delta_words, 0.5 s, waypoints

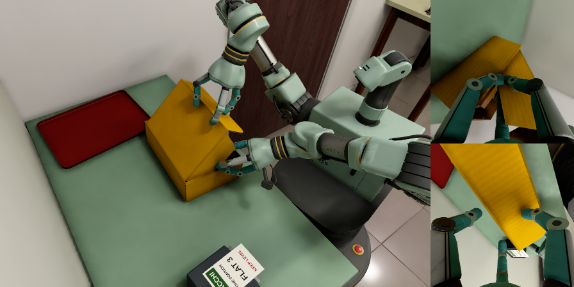R 15 555 643, -31 93 -19, 85 19 -49, 78, tips 0 -48 146, 40 22 146, -41 24 146. L 45 669 553, -88 47 2, -33 -60 -73, 2, tips 0 9 144, 6 1 143, -9 -6 147. Base. Camera 768, 3 73 69, 100 -4 0

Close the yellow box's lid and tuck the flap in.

R right 2 up 5 away 1 tipright 1 open 4t500499501i504504502m500500500 L down 1 tipaway 0 close 1t500488494i485505490m520512486 B500500500
